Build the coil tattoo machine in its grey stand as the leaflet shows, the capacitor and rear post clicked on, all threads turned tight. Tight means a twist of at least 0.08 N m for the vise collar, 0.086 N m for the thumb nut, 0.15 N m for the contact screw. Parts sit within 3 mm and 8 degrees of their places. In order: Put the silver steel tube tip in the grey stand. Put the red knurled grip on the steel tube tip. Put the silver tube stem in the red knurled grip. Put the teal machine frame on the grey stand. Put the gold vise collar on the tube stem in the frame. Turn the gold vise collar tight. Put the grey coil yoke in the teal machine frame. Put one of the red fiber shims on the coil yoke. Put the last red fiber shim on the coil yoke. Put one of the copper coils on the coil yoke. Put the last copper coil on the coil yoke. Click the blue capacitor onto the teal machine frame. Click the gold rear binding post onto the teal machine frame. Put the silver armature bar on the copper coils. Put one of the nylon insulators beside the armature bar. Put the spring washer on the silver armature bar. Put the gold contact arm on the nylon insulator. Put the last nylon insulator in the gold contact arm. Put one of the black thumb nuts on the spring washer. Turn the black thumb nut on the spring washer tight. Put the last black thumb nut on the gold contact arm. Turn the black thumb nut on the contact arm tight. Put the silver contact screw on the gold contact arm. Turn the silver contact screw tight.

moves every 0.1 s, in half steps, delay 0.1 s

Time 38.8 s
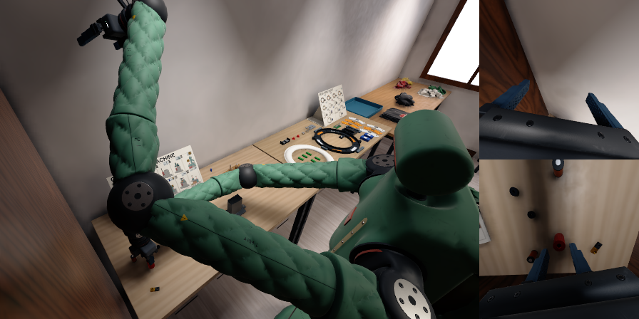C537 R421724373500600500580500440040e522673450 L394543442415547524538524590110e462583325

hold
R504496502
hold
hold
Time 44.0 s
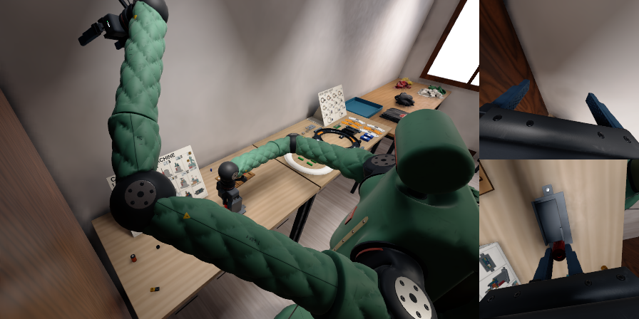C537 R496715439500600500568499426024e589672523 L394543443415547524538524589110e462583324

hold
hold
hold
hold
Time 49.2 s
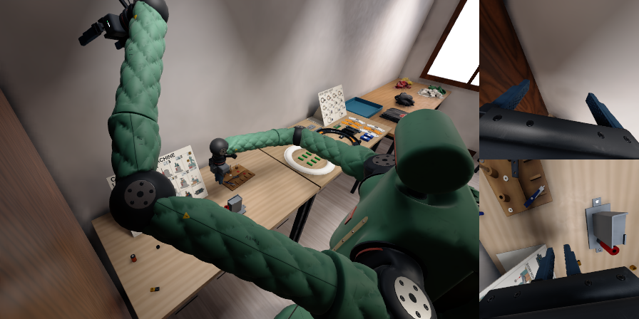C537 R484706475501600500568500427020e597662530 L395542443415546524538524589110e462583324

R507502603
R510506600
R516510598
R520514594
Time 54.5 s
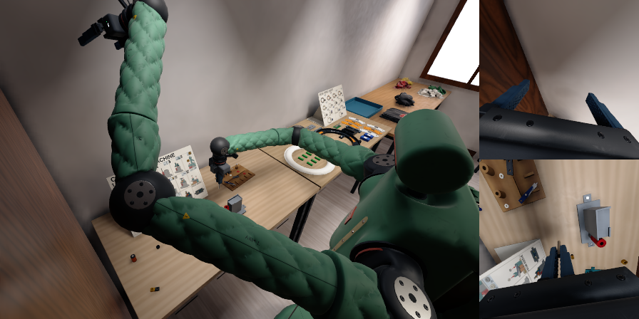C537 R485701463500600500568500427006e593662529 L394543443415547524538524589110e462583324

R530502401
R537506416
R539510437
R535510458
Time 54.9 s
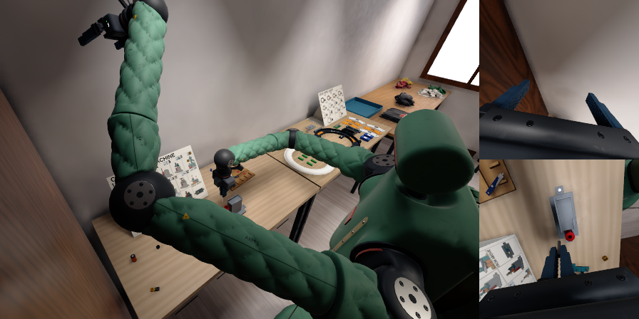C537 R493702441500600500568500427006e586666524 L394543443415547524538524589110e462583324

R522510479
R509508492
R502504496
hold
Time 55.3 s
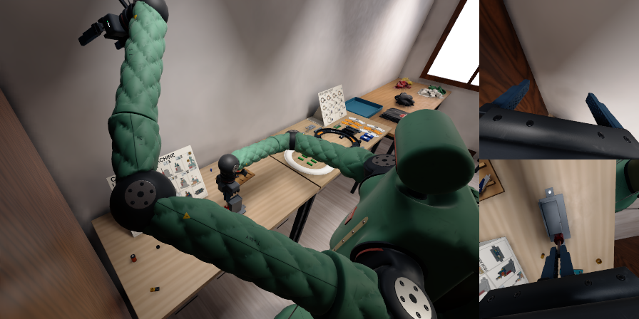C537 R496705439500600500568500427006e587667524 L394542443415547524538524589110e462583324

R500498497
hold
hold
hold
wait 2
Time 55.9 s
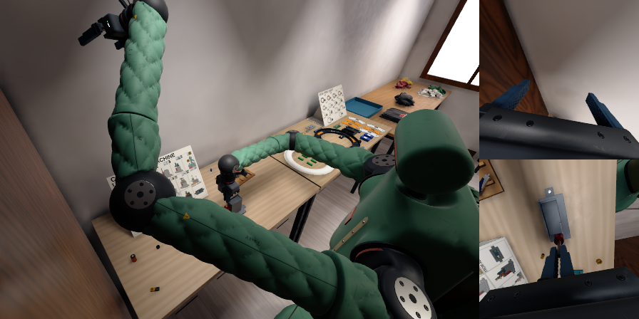C537 R496705439500600500568500427006e587668524 L394543443415547524538524589110e462583324

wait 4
R502498499
R502500499
hold
R500502497
R500504497
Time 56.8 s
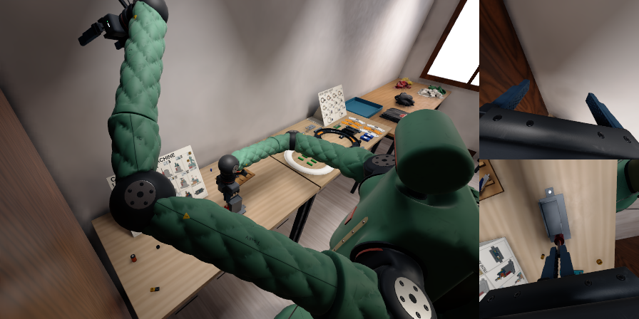C537 R496705439500600500568500427006e587668524 L394543443415547524538524589110e462583324

R502506496
R502506496
R500508497
R500508497
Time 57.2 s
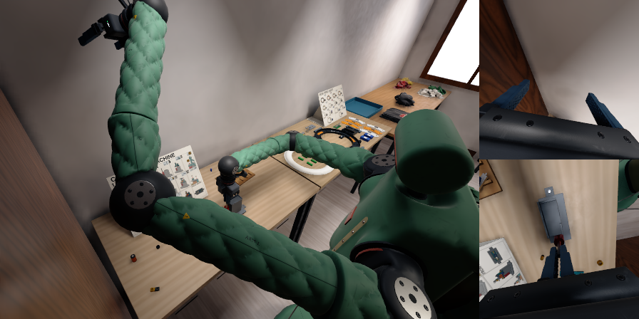C537 R496707439500600500568500427006e587669524 L394543443415547524538524589110e462583324

R503508497
R503508497
R500508497
R500510497500502500500
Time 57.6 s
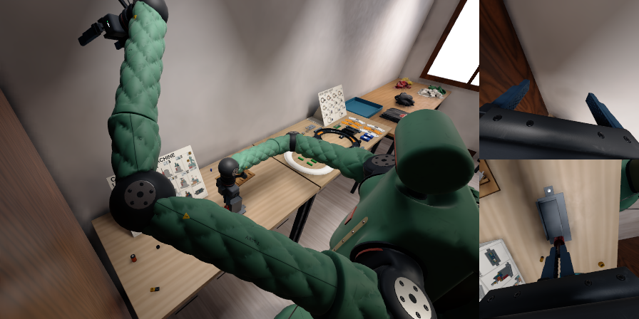C537 R496710439500600500568500427006e588670524 L394543443415547524538524589110e462583324

R502510496
R502508496
R500508497
R500508497
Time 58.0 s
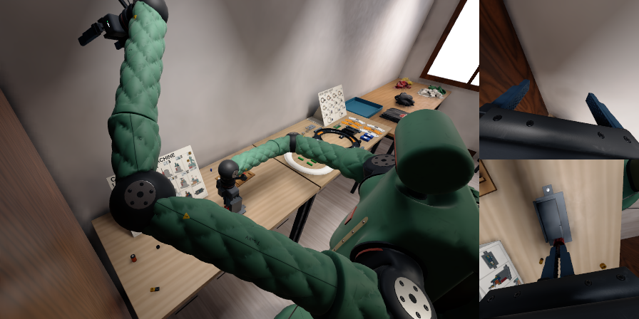C537 R496712439500600499567500426006e588671524 L394543443415547524538524589110e462583324

R500504497
R500500497
hold
hold
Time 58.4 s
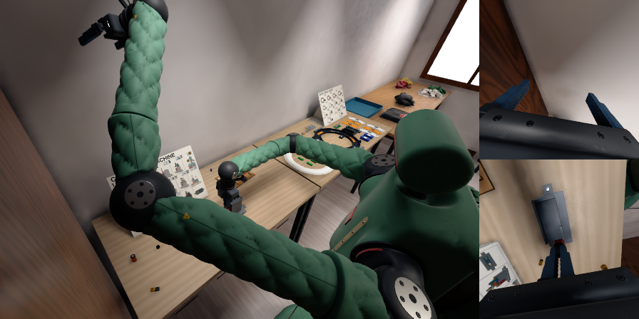C537 R496714439500600499567500426006e589672523 L394543443415547524538524589110e462583324

R502496499500500500512
hold
hold
hold
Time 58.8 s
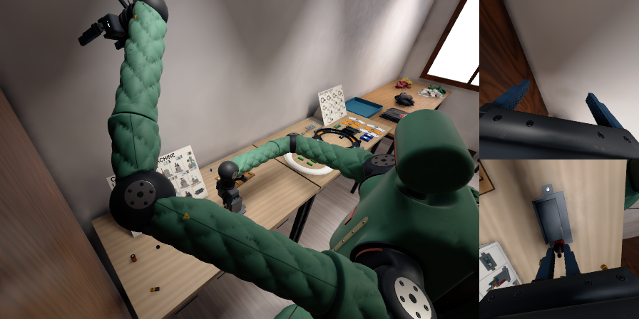C537 R496714439500600499567500426018e589672524 L394543443415547524538524589110e462583324

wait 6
R500492497
R500482497
R502468496
R499460493
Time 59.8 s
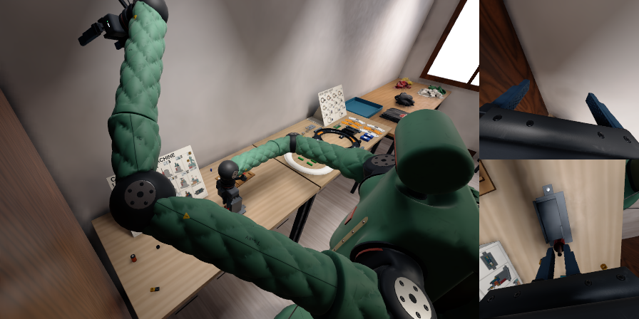C537 R496712439500600499567500426018e588671524 L394543443415547524538524589110e462583324

R481462480501502502500
R458470465501506502500
R438482450500512500500
R429494442502514499506
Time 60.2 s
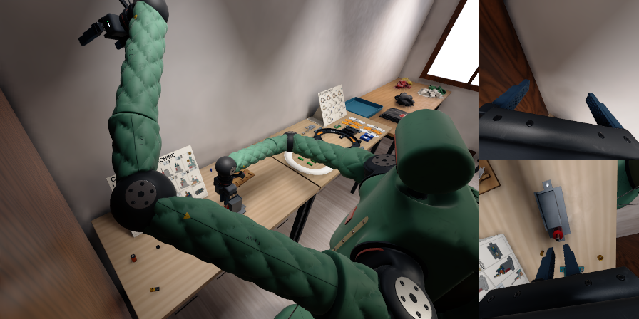C537 R491705435499600500566500425018e582669521 L395542443415546524538524589110e462583324

R424506438502516499500
R427516439500516500500
R431524441501516502500
R436532447501514502500
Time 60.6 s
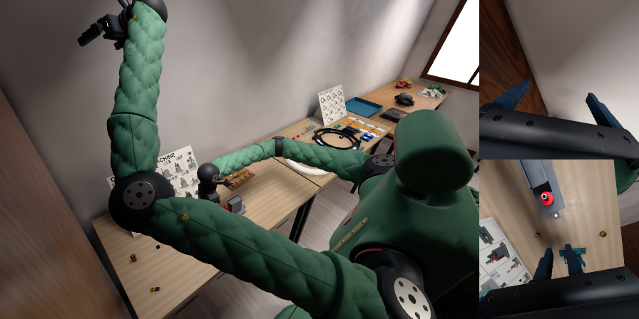C537 R475707423500600500556500417024e564671509 L394543443415547524538524589110e462583324

R446540456500512503500
R461542468500508503500
R478536479
R490526490500502500500
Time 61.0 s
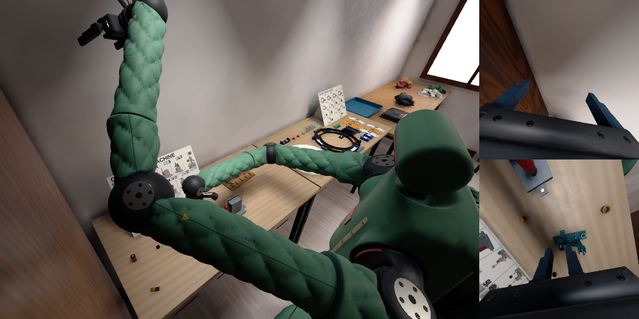C537 R463715413500600500549500413024e554675499 L394543443415547524538524590110e462583324

R496516495
R499506498
hold
hold
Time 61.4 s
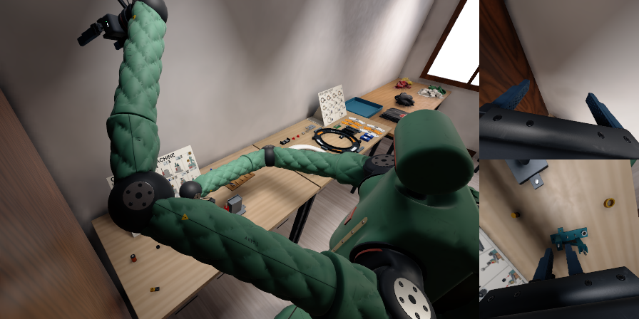C537 R461720412500600500548500412024e553677496 L394543443415547524538524590110e462583324

hold
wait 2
R504496502
hold
hold
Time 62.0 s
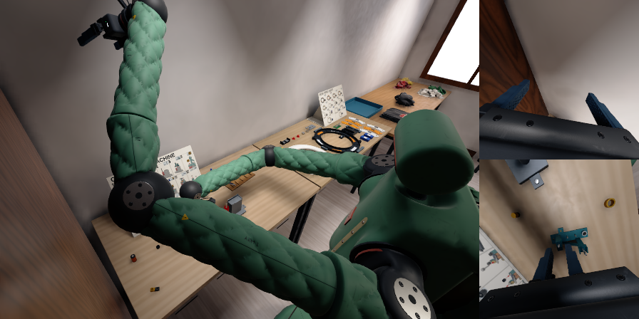C537 R461720412500600500548500412024e553677497 L394543443415547524538524590110e462583324

hold
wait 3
R503520500
R503540500
R503542500
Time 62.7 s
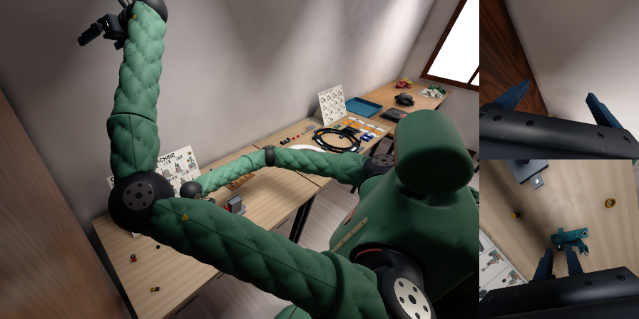C537 R461721412500600500548500412024e553677497 L394543443415547524538524590110e462583324

R504534499
R504524499
R503514500
R502504499
